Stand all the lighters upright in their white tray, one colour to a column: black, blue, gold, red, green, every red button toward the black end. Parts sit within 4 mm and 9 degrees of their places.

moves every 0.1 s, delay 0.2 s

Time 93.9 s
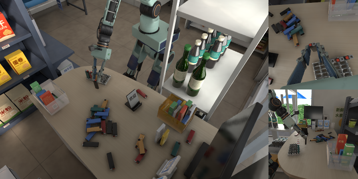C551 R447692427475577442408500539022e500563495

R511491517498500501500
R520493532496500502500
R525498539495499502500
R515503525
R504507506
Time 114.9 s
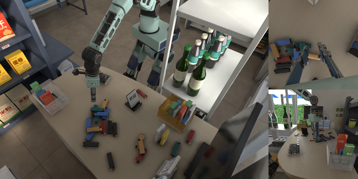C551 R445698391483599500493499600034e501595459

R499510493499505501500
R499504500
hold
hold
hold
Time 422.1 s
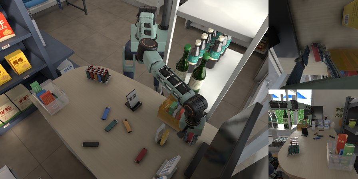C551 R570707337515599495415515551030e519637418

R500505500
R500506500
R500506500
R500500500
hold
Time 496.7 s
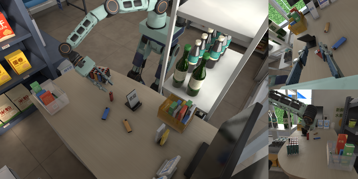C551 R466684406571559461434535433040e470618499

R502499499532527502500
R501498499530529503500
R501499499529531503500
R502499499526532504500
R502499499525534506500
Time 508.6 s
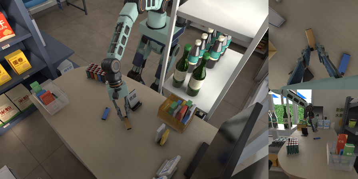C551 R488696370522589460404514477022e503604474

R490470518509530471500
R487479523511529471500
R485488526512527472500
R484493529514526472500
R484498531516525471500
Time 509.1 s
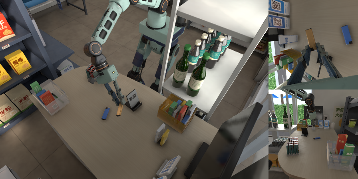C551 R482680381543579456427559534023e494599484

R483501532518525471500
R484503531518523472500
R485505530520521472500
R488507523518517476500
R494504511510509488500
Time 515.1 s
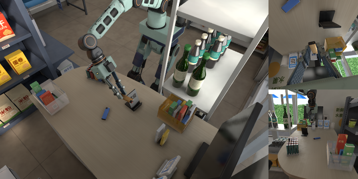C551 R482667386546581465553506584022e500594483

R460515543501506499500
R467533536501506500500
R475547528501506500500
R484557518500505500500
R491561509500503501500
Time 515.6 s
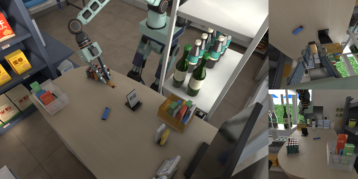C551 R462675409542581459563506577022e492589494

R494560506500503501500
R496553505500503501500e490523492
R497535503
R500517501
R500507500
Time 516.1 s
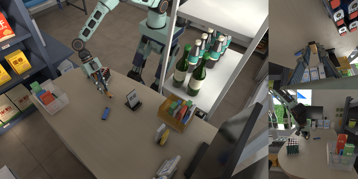C551 R458706414540581457567506574022e485601491

R500506500500500500511
R500504500
hold
hold
hold
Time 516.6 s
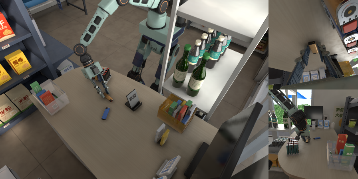C551 R458709414540581457568506573034e484602490

hold
R500492500
R501485499502500502500
R506485495512500511500
R512489489522501520500
R516491485526502525500
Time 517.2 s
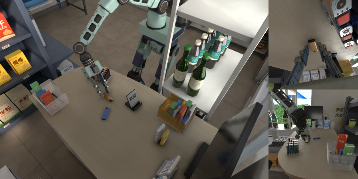C551 R458706414537584459568506573034e490598488

R515495486527502526500
R514497485527501527500
R514500484527501528500
R513503486524502526500
R511507489520501521500
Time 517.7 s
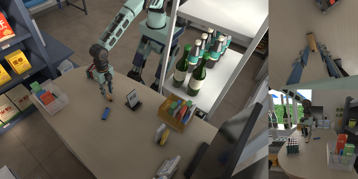C551 R466702406493600505568501573034e522605466

R506510494512500512500
R502510499505500505500
R500506501
hold
hold
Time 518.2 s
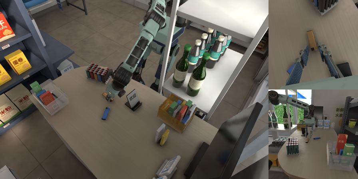C551 R469705403469590529570500572034e528624459

hold
R499505500
R499510500
R500511500
R500507499500499500480
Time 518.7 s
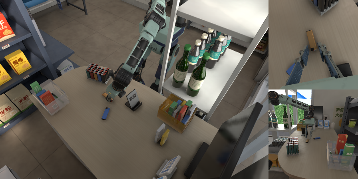C551 R469707403469591529570500572034e528625459

R500503499
hold
hold
hold
hold
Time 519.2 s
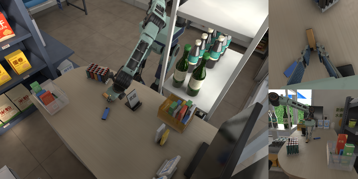C551 R469710402469591529569500572023e528626459

R500499500
R500492500
R499481501498500497500
R498469502492499484500
R496463503486497471500
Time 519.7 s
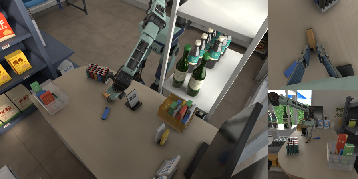C551 R469707402470591529569500572022e528622459

R494471504481495464500
R495483504478495462500
R495492503476495462500
R495496503474495463500
R496499503473496464500
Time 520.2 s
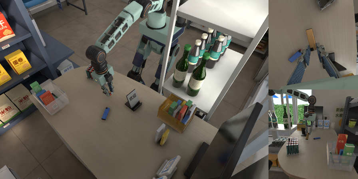C551 R467694404523597498559488580022e501607474

R496500502472497465500
R497502502473498467500
R497504502475499471500
R498507502484500483500
R499510502494500493500
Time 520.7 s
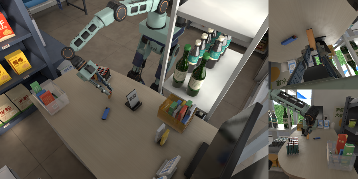C551 R465694406575555462547497588022e474633489

R501509501
R501508500500500500517
hold
hold
hold
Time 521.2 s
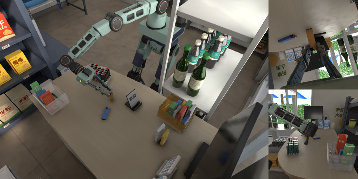C551 R465698406580543457547501588027e473641490

hold
hold
R500498499504500507500
R501496499508500515500
R504493499513500524500e527428485
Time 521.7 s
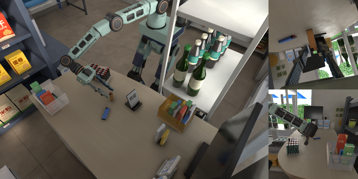C551 R465698406578547458547500588040e473637490

R504494499517500532500
R504492498520500538500
R505492499522500541500
R505493498522499542500
R506494496522499542500
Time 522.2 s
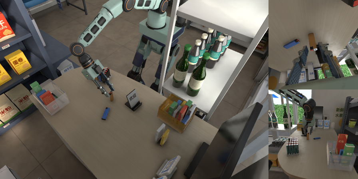C551 R467694406535592481548500588040e499600479

R505496496518500535500
R504497497512500524474
R501499499507500513500
hold
hold
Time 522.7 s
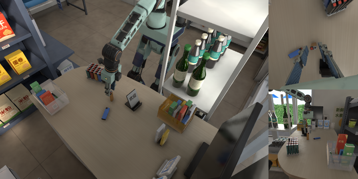C551 R470692404484598508547501588028e527598469

hold
hold
hold
R500501500500500500490
hold
hold
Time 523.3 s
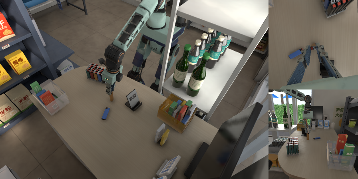C551 R470692404483598509547501588021e527598468

hold
hold
R500492500
R500480501500497500500
R498460507498487499500
R495447516497476498500
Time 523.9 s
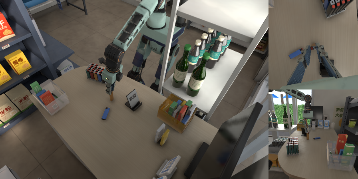C551 R470688404483598508546501589020e528596469

R491448529497468499500
R489460540497465499500
R486475550497466501500
R484486556498468502500
R484494557498469502500
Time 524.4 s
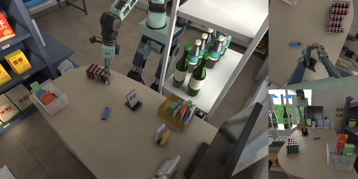C551 R465665422483598491490507599020e527569494

R484499556498471503500
R485503552498473504500
R487506546498475504500
R488509540498476505500
R490512535498477505500
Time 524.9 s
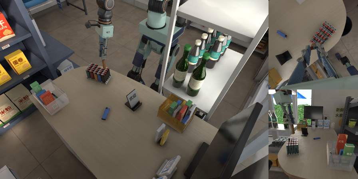C551 R457665451484596477440509580020e525557519

R493517528498478505500
R494522520498480506500
R495527515499481506500
R496529509499482506500
R494528499498486505500
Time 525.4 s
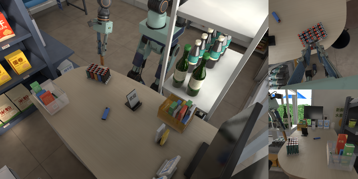C551 R453676465485593468413503550020e520556526

R493524490499491503500e479510489
R494516488e485509488
R497508491e492505492
R499503496499500500500e497502497
hold
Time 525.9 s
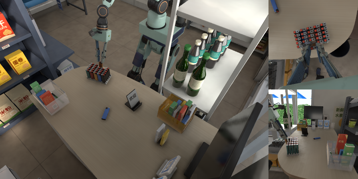C551 R450687462485592464407499536020e511560522

R500500500
hold
hold
R500501500500500501500
R500502500
R501503501
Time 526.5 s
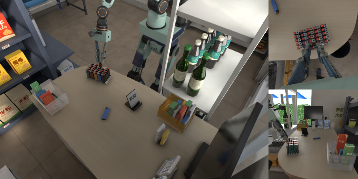C551 R450687461485592464407499536020e510560522

R501504502
R500504500502500499500
R499503497505500498500
R498503495506501498500
R498503495506501498500
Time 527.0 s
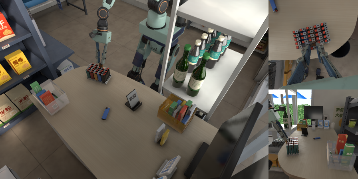C551 R450689461486593467407499536020e510561519

R498502496506500498500
R498503496506500498500
R498503496506500498500
R499502497
R500500498501500500500
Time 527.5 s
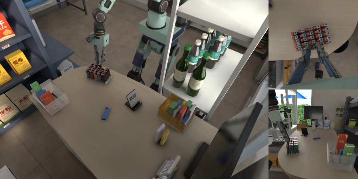C551 R449690459490597478407499537020e510565511

R500500500
hold
R500500500500500500510
R500500500500500500508
hold
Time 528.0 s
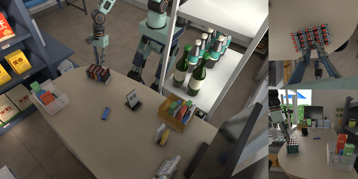C551 R449690458490597479407499537022e510565510

hold
hold
R500495500
R500487500500500500505
R501480497498510498500
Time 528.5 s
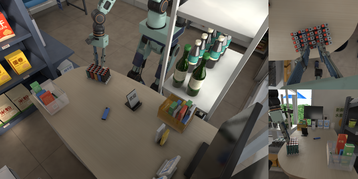C551 R449690458490597479407499537029e511565510

R502478492496524494500
R503483486495534492500
R504489482494539491500
R506494476494539490500
R507496469493539490500
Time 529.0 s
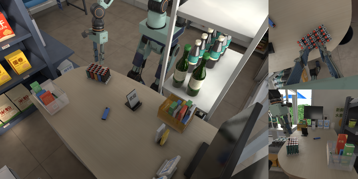C551 R450680453490596476434512574034e516563510

R509497462493539490500
R510498458493538489500
R510499456493537489500
R511500455494537489500
R512500454494536489500
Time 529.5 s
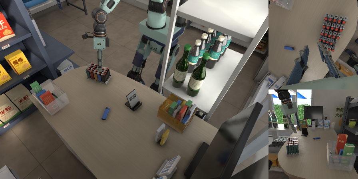C551 R455679432490595470504530595034e521568498

R512502452493536488500
R510505453493536488500e512521472
R510507455493537488500e513523472
R511511457492538487500e511523475
R509515462492538486500
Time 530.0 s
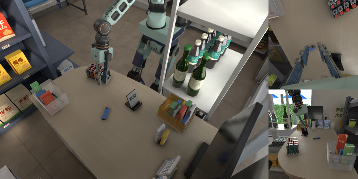C551 R460681407490594466570531565034e527579483

R507523468492538485500
R505532476492538485500
R504539483493537486500
R503543487493535486500
R501537492494525490500
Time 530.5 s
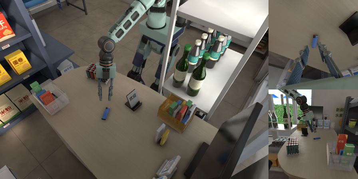C551 R464695390490592461599510498034e530593471

R499523498497511495500
R499508501
R500502500
hold
hold
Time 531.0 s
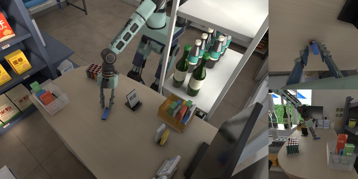C551 R465706388490590459597500475034e528599468

R500501501
R500505501
R500509500
R500510500
R500507500500499501480
R500503500
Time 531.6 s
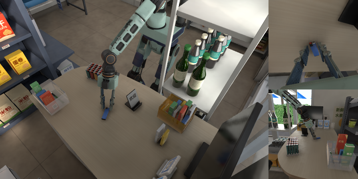C551 R465709388490590459597500476034e527601467

R500501500500500500500
hold
hold
hold
R500499500
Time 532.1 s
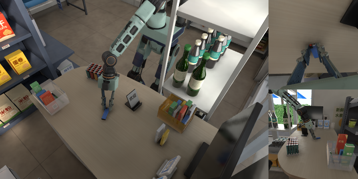C551 R465710388490590458597500476022e527601467

R500492500
R500480500500498502500
R501462502499485511500
R501449504498472520500e514461522
R502451507499468525500e512460525
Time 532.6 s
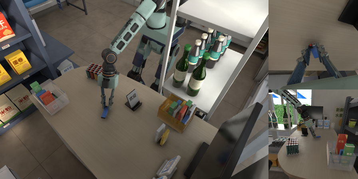C551 R465701388487589457599507486022e529594470

R501461508501467527500
R501473509502468528500
R501483511502470527500
R501490511503472527500
R500494512504473527500
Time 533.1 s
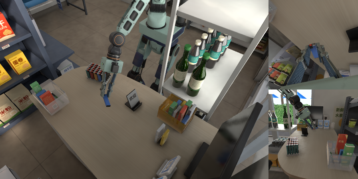C551 R466682393473579446574553541022e530575485

R501498514506475527500
R500499514506476527500
R502501513507475530500
R502502512508474532500
R503505512510474535500
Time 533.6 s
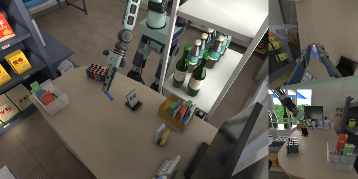C551 R466680401460568438510570570022e514569500

R502508511510476535500
R502514510512478536500
R501518509513479537500
R501523506513482536500
R500527504513485534500
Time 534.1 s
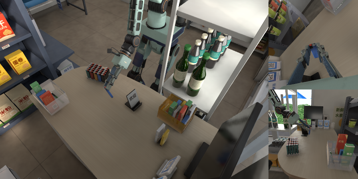C551 R467686407449551431438534570022e516573493

R500524503509490523500
R500516501503496509500
R499510501
R500508500500500500517
R500505500
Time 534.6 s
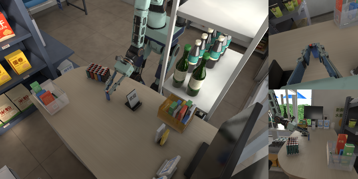C551 R467697408444542428421500561022e518584480

R500502500
hold
hold
hold
R500498500504500498500
R499497499508500494500
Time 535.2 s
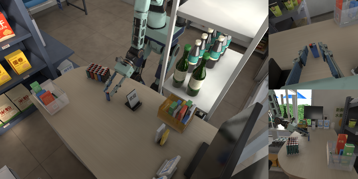C551 R467698408444542428421500561040e518585479

R498494498512500491500
R498493498515500488500
R499493498517500487500
R498493498517500487500
R499494497516500487500
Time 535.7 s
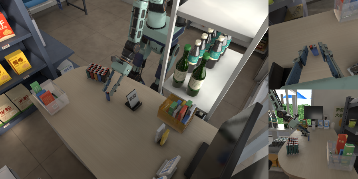C551 R466695407454566441421500562040e522575488

R499493497516500488500
R500495498512500491500
R500498499508500495474
R500500501504500498500
hold
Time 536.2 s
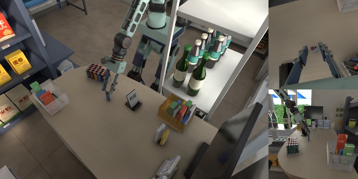C551 R465692406469586459421500561039e530575485

R500500500
hold
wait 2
R500500500500500500490
hold
hold
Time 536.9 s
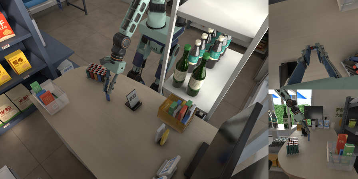C551 R466692406469586460421500561021e530576485

hold
hold
R500492501
R502484506
R509485527499498500500
R515490549498497501500
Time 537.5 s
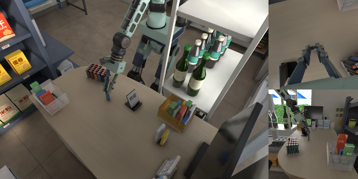C551 R466690406469586460421500561020e531574487

R517494560497496501500
R516497560498495500500
R510499551499495500500
R505499542498496501500
R502499535498496501500
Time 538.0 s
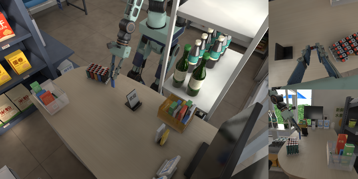C551 R474686433470584454417500556020e524559513

R500498533498496500500e488494534
R498498531498496500500
R497498531498496501500
R494498531497496501500e493498529
R491498531497495502500e493499529
